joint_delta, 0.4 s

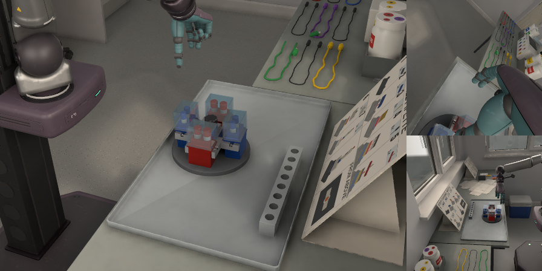R joints 40 13 36 95 30 80 -103, 443 51 228, 2 0 -100, -3 100 0, 85, tips 15 -4 124, 24 97 126, 7 97 125, -10 40 66, -21 39 59. Torso joints 548. Base. Camera 882 -968 778, -30 76 -58, 93 36 -1

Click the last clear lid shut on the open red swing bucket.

done
